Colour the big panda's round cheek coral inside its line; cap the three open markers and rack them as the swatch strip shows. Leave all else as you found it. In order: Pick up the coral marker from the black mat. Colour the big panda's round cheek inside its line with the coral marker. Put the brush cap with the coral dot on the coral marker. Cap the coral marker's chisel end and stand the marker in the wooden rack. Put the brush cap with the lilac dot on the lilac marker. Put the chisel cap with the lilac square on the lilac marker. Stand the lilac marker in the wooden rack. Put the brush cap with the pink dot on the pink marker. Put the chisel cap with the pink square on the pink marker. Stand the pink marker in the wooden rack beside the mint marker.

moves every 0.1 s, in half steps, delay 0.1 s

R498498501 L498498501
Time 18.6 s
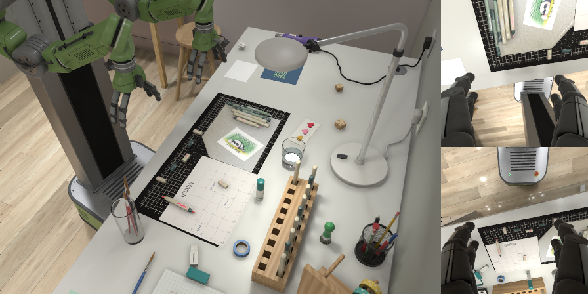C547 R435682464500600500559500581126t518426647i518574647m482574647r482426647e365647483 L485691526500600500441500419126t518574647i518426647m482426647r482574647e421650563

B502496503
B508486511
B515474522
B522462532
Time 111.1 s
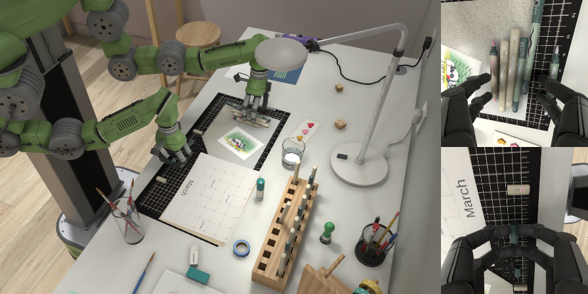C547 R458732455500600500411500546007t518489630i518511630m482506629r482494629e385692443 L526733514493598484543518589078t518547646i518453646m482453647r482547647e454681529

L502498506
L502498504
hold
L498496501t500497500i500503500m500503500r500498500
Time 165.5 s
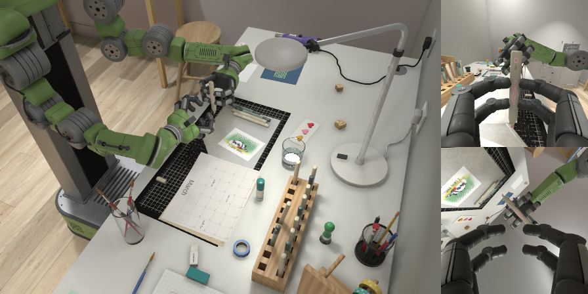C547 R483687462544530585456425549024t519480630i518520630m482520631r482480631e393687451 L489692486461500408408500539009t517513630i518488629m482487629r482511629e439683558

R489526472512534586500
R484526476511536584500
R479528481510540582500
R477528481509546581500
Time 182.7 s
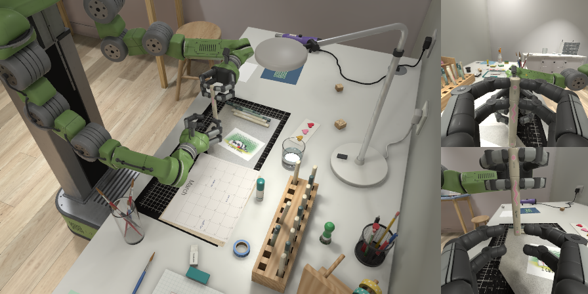C547 R484709479541517590591504458027t518479630i518521631m482521631r482479631e390709458 L489687485460502408408500540009t518513629i518488629m482487629r482512629e438680558

R457402479454546536500
R451390466462560529500
R449388454471570518500
R441384446483578507500
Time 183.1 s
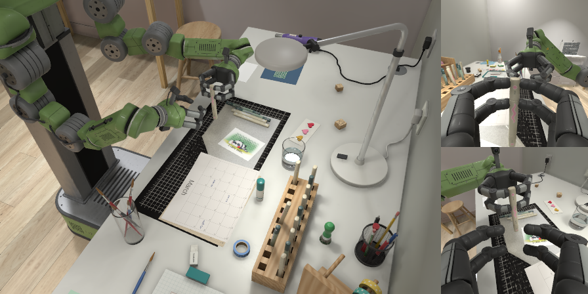C547 R475687471567550555562504422027t518479630i518521631m482521631r482479631e379703464 L489687485460502408408500540009t518513629i518488629m482487629r482512629e438681558

R434382445492578497500
R429392449497570488500
R435408458502560484500
R454438471504540488500
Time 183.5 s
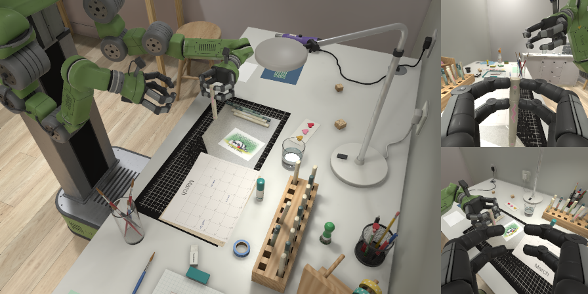C547 R461663458589545512514499401027t518479630i518521631m482521631r482479631e369700469 L489687485460502408408500540009t518513629i518488629m482487629r482512629e438681558

R498498501500500500500
hold
hold
hold
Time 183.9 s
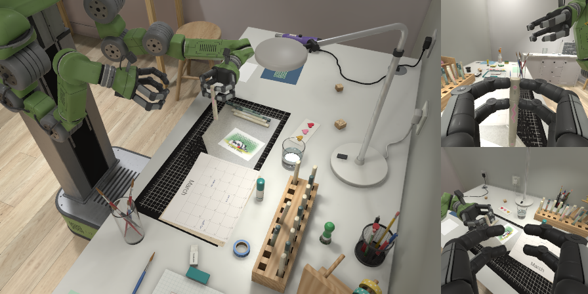C547 R461663458589545511513499401027t518479630i518521631m482521631r482479631e369700469 L489687485460502408408500540009t518513629i518488629m482487629r482512629e438681558

hold
R497500503
R504498500
R515496494
R531494487
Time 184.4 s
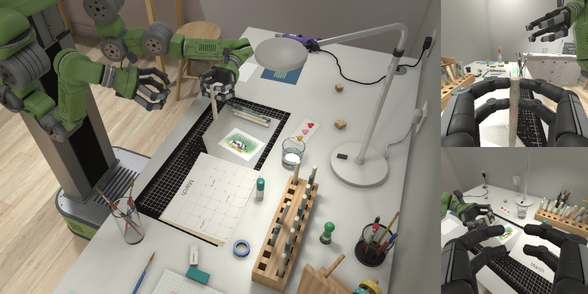C547 R463662457588545511513499401027t518479630i518521631m482521631r482479631e371699469 L489687485461502408408500540009t518513629i518488629m482487629r482512629e438681558

R544492482
R544490482
R534492484
R520494490
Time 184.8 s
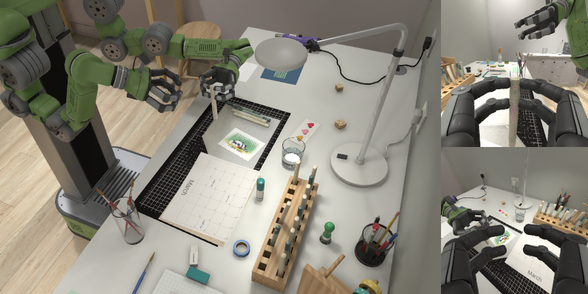C547 R472661453588546512514499401027t518479630i518521631m482521631r482479631e378696465 L489687485461502408408500539009t518513629i518488629m482487629r482512629e438681558

R507496497
hold
R498498501
hold
hold
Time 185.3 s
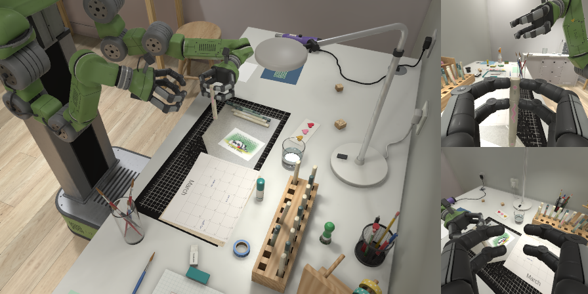C547 R474660453588545512514499401027t518479630i518521631m482521631r482479631e379695465 L489687485460502408408500540009t518513629i518488629m482487629r482512629e438681558

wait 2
B501499500
B502498500
B503497500
B503496500
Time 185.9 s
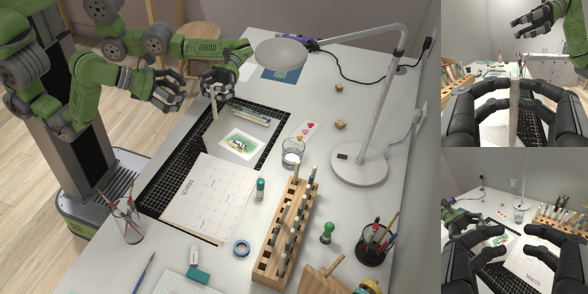C547 R474660452588545512514499401027t518479630i518521631m482521631r482479631e379695464 L490687485461502408408500539009t518513629i518488629m482487629r482512629e439681557

Lt501490493i500516491r500483490 B504496500
B504495500
B505495500
B505494500
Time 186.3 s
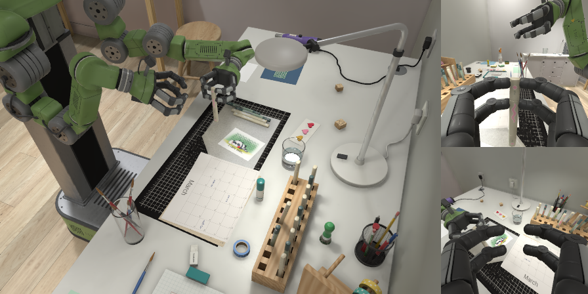C547 R475660449588545512514499401027t518479630i518521631m482521631r482479631e380695461 L490687482461502408408500539009t519513628i518488629m482487629r482512629e439681554

B505494500
B506494500
B506493500
B506493500
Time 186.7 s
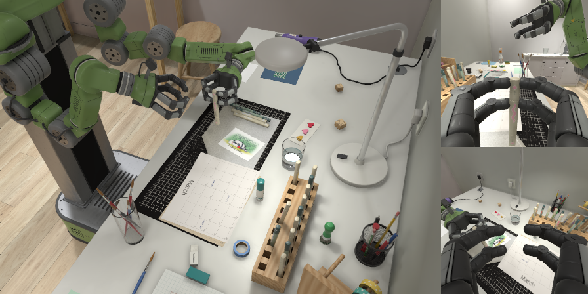C547 R476660446588545512514499401027t518479630i518521631m482521631r482479631e381695458 L492687478460502408408500540009t520513628i518488629m482487629r482512629e441681551

B507493500
B507492500
B507492500
Lt499490495m500519488 B507492500
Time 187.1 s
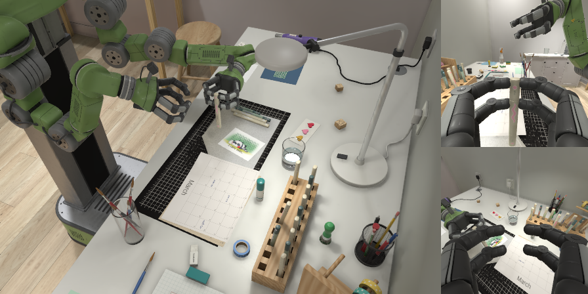C547 R477661441588545512514499401027t518479630i518521631m482521631r482479631e382695453 L493687474461502408408500539009t520513628i518488629m482487629r482512629e442681547

B507492500
B507492500
B507492500
B507493500
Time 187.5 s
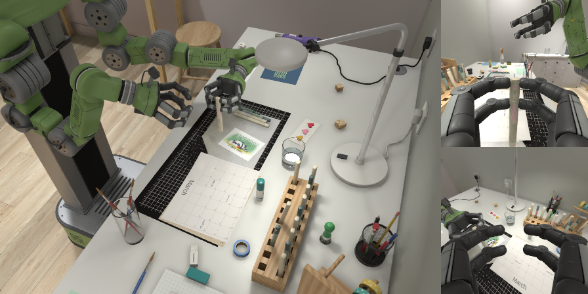C547 R479660437588545512514499401027t518479630i518521631m482521631r482479631e384695449 L494687469460502408408500540009t519513629i518488629m482487629r482512629e444681542

B507493500
B507493500
B506493500
B505494500
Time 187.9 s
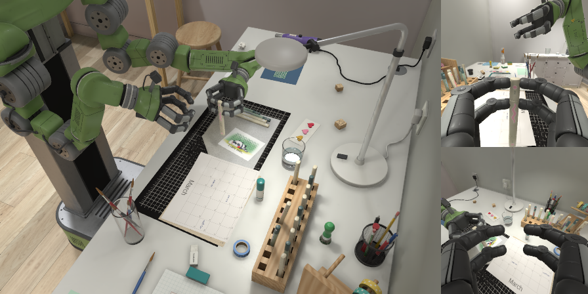C547 R480661433588545512514499401027t518479630i518521631m482521631r482479631e385695445 L496687465461502408408500539009t519513629i518488629m482487629r482512629e445681538

B505494500
B505494500
B505495500
B504496500
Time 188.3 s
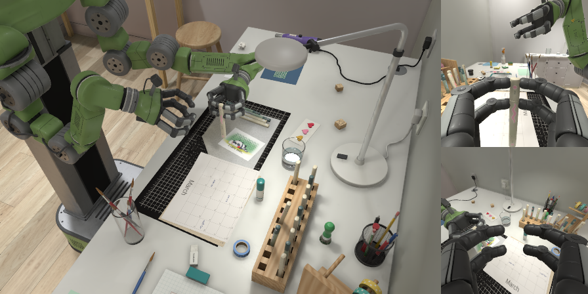C547 R481660430588545512514499401027t518479630i518521631m482521631r482479631e386695442 L497687462461502408408500539009t519513629i518488629m482487629r482512629e446681535

B503497500
B503497500
B502497500
B501498500
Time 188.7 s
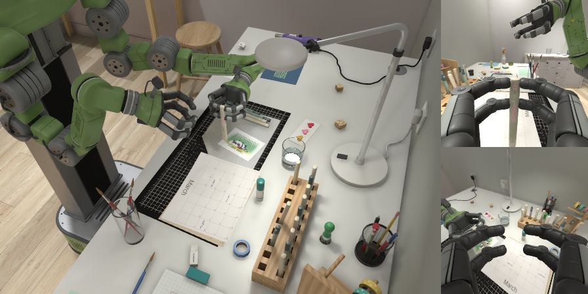C547 R482660428588545512514499401027t518479630i518521631m482521631r482479631e387695440 L498687461461502408408500540009t519513629i518488629m482487629r482512629e447681533

hold
B502499500
B507492500
B515483500
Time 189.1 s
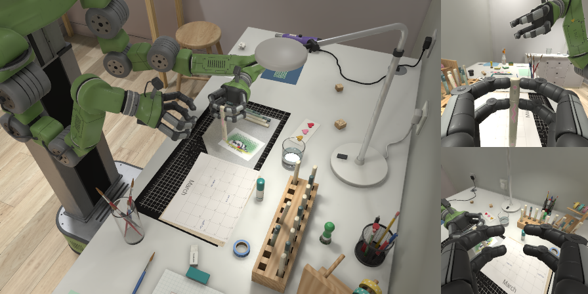C547 R482660427589545511514498401027t518479630i518521631m482521631r482479631e388695438 L498687460461502408408500540009t519513629i518488629m482487629r482512629e447681531

B519479500
B515483500
hold
hold
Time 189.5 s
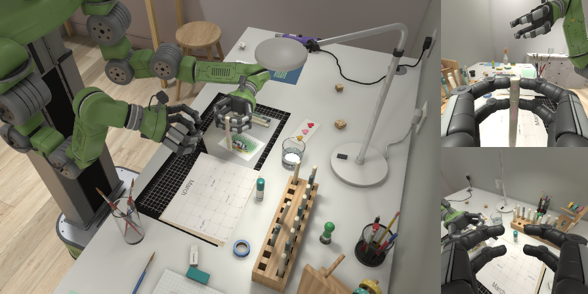C547 R486662415588545512514500401027t518479630i518521631m482521631r482479631e390695429 L502688448460503408408499540009t519513629i518488629m482487629r482512629e450681523

hold
hold
hold
hold
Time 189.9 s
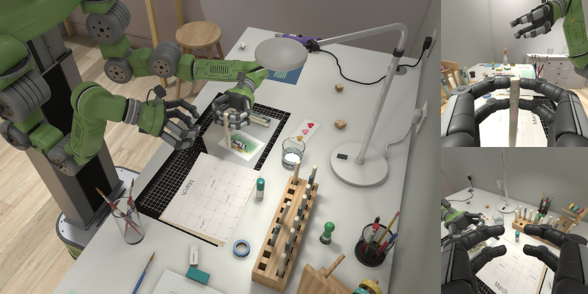C547 R485660419588545512514499401027t518479630i518521631m482521631r482479631e390695430 L501687451461502408408500539009t519513629i518488629m482487629r482512629e450681523

hold
hold
hold
hold
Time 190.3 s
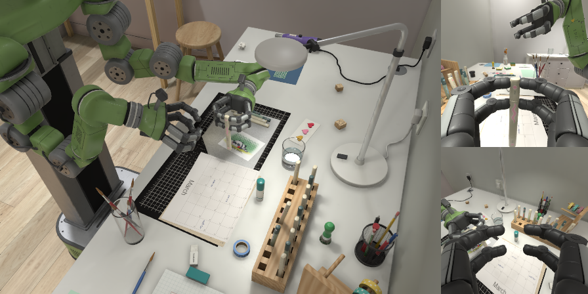C547 R485660418588545512514499401027t518479630i518521631m482521631r482479631e390695430 L501687450460502408408500540009t519513629i518488629m482487629r482512629e450681523

hold
hold
L506492482494494502500t500489493m501518489r501483491
L515482463489488505500
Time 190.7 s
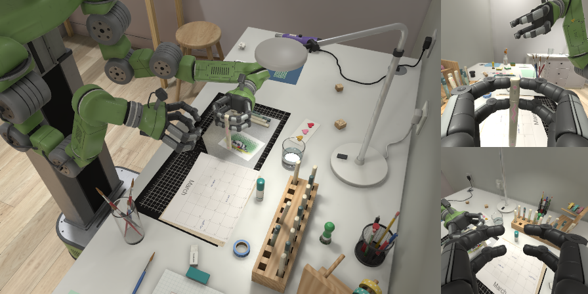C547 R485661418588545512514499401027t518479630i518521631m482521631r482479631e390695430 L502686449462500407407500538009t519513629i518488629m482487629r482512629e450681523

L531470438481478506500
L545462415473468509500
L558464405471458510500
L569468405473450509500
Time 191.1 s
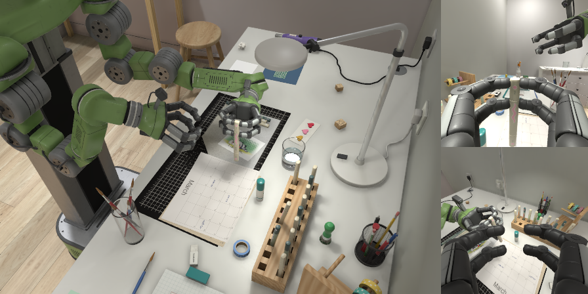C547 R485661418588545512514499401027t518479630i518521631m482521631r482479631e390695430 L512679432483482403402499517009t519513629i518488629m482487629r482513630e450684517

L574474411480444508500
L576484421487440510500
L572492434493438509500
L569500446499438509500
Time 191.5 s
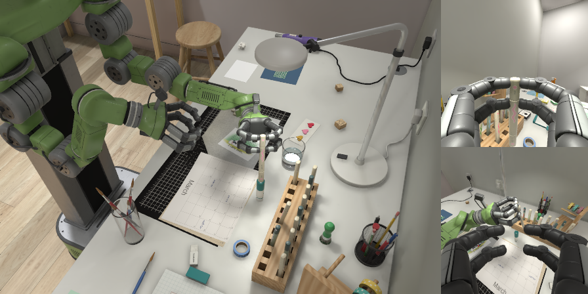C547 R485661418588545512514499401027t518479630i518521631m482521631r482479631e390695430 L530675414525471407403493477009t519513629i518488629m482487629r482513630e447687510

L561506458508436510500
L550512469513436512500
L535516481519438514500
L525520492521440515500
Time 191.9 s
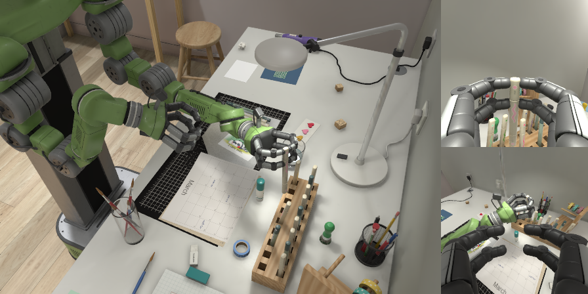C547 R485661418588545512514499401027t518479630i518521631m482521631r482479631e390695430 L543678407565483426424490436009t519513629i518488629m482487629r482513630e442687503

L510522504526442515500
L499526509527448519500
L500528506522462517500i501516491m501518488r501483490
L507530501515476511500
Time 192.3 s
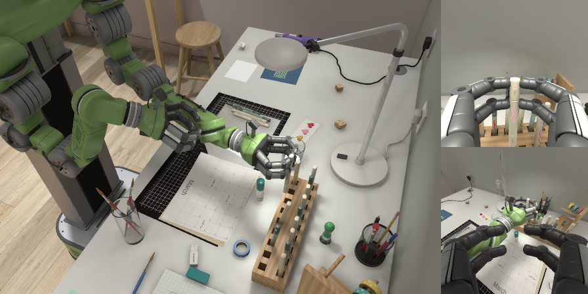C547 R485660418589545512514499401027t518479630i518521631m482521631r482479631e390695430 L545684409588503453453496412009t519513629i518488629m482487629r482513630e439682496

L516532496507488506500
L522528491i501516492m501518489r501482490
L519520492i501516492m501518489r501482490
L511512495i501516491m501518489r501482490
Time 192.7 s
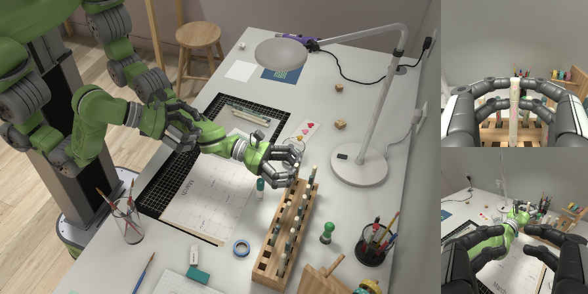C547 R485661418588545512514499401027t518479630i518521631m482521631r482479631e390695430 L549691407590507458458498409009t519513629i518488629m482488629r482512630e442683492

Li501516491m501518489r501483490
L499500503i501516491m501518489r501483490
Li501516491m501518489r501483490
Li501516491m501518489r501483490
Li501516491m501518489r501483490
Li501516491m501518489r501483490
Li501516491m501518489r501483490
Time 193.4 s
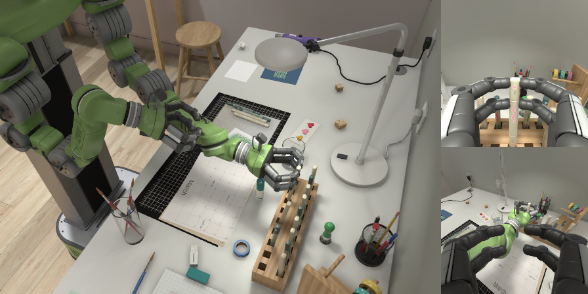C547 R485661418588545512514499401027t518479630i518521631m482521631r482479631e390695430 L550692407590507457458498409009t519513629i518488629m482488629r482513630e443684491

Li501516491m501518489r501483490
Lt499490493i502516491m501518489r502483491
L499500503502500499500t499490494i502515492m502517490r502484492
L498502501t499491494i502514493m502516491r502485492
L496504502i502514493m502516491r502485492
L496508502t500491495i502513493m502516491r502485492
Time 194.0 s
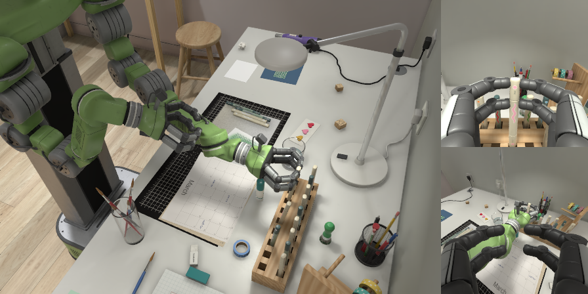C547 R485661418588545512514499401027t518479630i518521631m482521631r482479631e390695430 L550693406590507458458499409009t517513628i518488629m482487629r482513630e442684491

L496510502t501492495i502513493m502515491r502486492
L496512502i502513493m502515491r502486492
L497518503i502513493m501515491r502486492
L497524503i502513493m501515491r502486492
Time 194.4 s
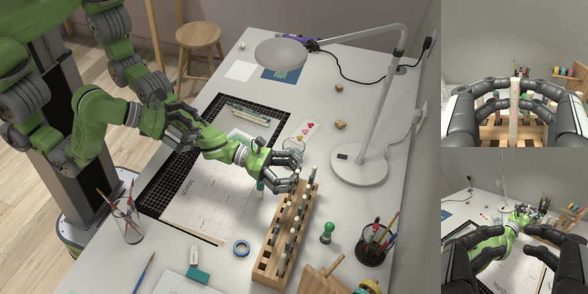C547 R485661418588545512514499401027t518479630i518521631m482521631r482479631e390695430 L549696406590507458457499409009t518513629i518488629m482487629r482513630e442686491

L499526503i502513493m501515491r502486492
L499530503i502513494m501515492r502486493
L497530503i502513494m502515492r502486493
L497528503i502513494m502515492r502486493
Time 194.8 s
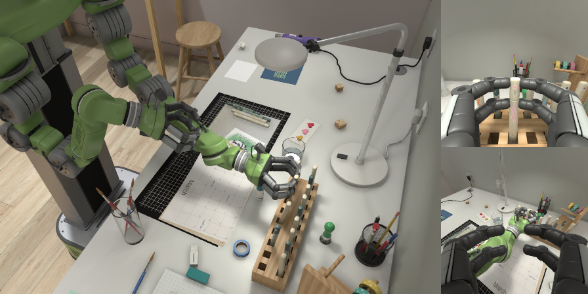C547 R485661418588545512514499401027t518479630i518521631m482521631r482479631e390695430 L549703407590507458458499409009t519513629i518488630m482487629r482513630e442690491

L496522502i502513493m502515491r502486492
L496514502i502513493m502515491r502486493
L499506503i502513493m502515491r502486493
L499502503i502513493m502515491r502486493
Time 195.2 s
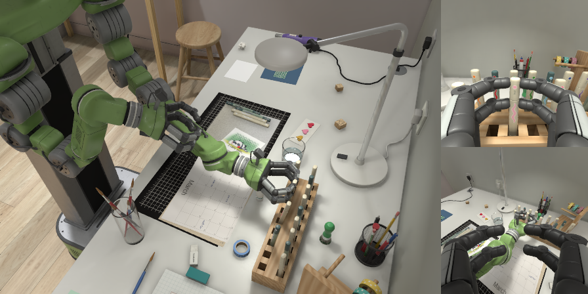C547 R485661418588545512514499401027t518479630i518521631m482521631r482479631e390695430 L549707407590507458458499409009t519513629i518488630m482487629r482513630e442693491

Li502513493m502515491r502486493
Li502513493m502515491r502486492
Li502513493m502515491r502486492
Li502513493m502515491r502486493
Lt500494497i501510495m501512494r501489495
L498498501502500499500t500498499i500504498m500504498r500496498
Lt500501500i500500501m500500501r500500501
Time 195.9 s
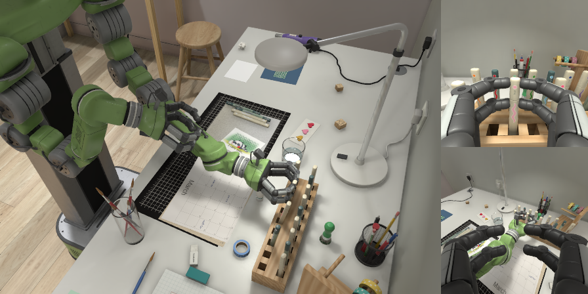C547 R485661418588545512514499401027t518479630i518521631m482521631r482479631e390695430 L549707407590507458458500409010t519514629i518487630m482487630r482513630e442693491

L499498503i500499500m500499500r500501500
Lt500502500i500498500m500499500r500501500
Lt500502499i500498499m500498499r500502499
Lt500506499i500494499m500494499r500506499
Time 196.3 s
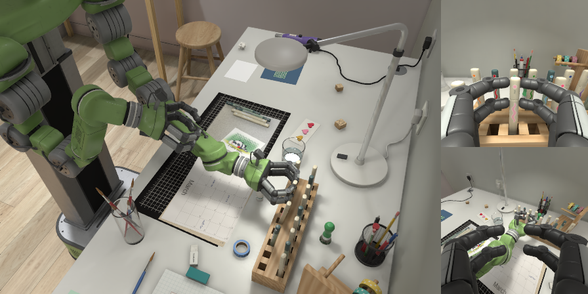C547 R485661418588545512514499401027t518479630i518521631m482521631r482479631e390695430 L549707407590507458458500409015t519516629i518485630m482485630r482515631e442693491

Lt500505501i500494500m500493500r500507500
L494498502m500495500r500505500
L488494507m500498501
L479490511
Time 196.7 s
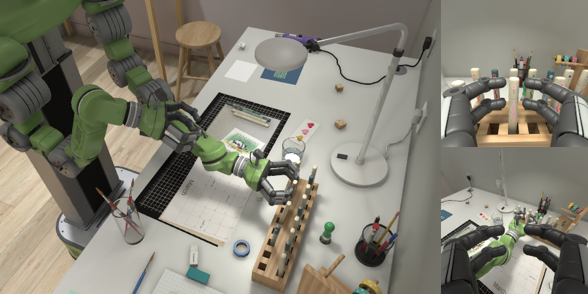C547 R485661418588545512514499401027t518479630i518521631m482521631r482479631e390695430 L548707407590507458457500409025t519521630i518480630m482479630r482521630e441693492

L468482517
L458476524
L452470531
L451468538
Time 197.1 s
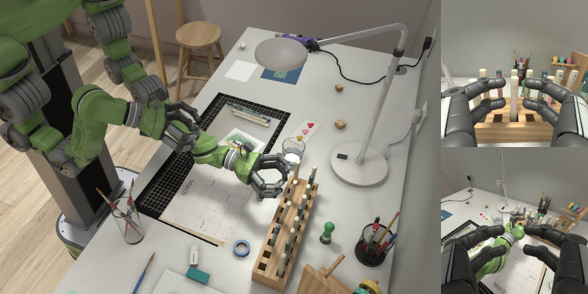C547 R485661418588545512514499401027t518479630i518521631m482521631r482479631e390695430 L539702412590507457457500410026t519521630i518479630m482479631r482521630e434692499

L449468545
L450470547
L461476536
L475484523
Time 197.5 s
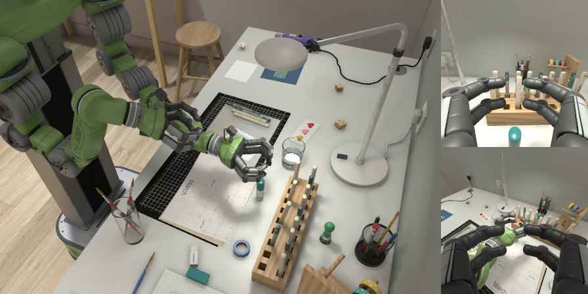C547 R485660418589545512514499401027t518479630i518521631m482521631r482479631e390695430 L529696421590507457457500410026t519521630i518479630m482479631r482521630e425690508

L489490511
hold
L499500503
hold
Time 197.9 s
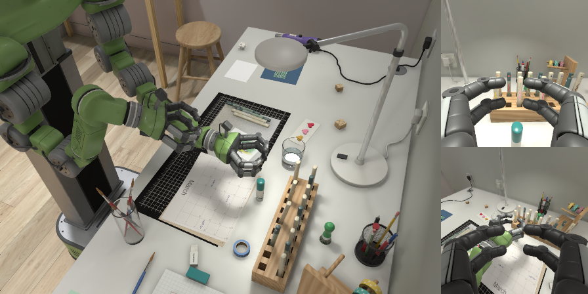C547 R485661418588545512514499401027t518479630i518521631m482521631r482479631e390695430 L528695422590507458457500410026t519521630i518479630m482479631r482521630e424690510

hold
hold
hold
hold
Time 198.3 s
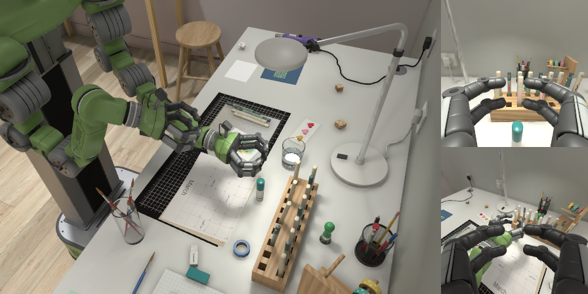C547 R485660418588545512514499401027t518479630i518521631m482521631r482479631e390695430 L528695422590507458458500409026t519521630i518479630m482479631r482521630e424690510

hold
hold
hold
hold
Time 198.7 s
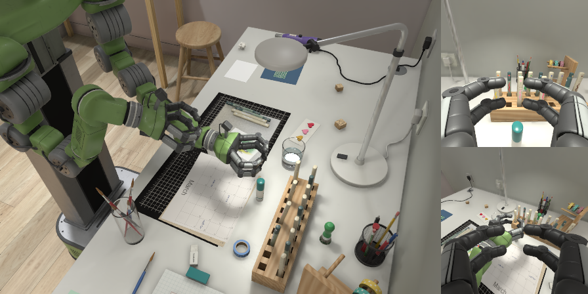C547 R485661418588545512514499401027t518479630i518521631m482521631r482479631e390695430 L528695422590507458458500409026t519521630i518479630m482479631r482521630e424690510

done
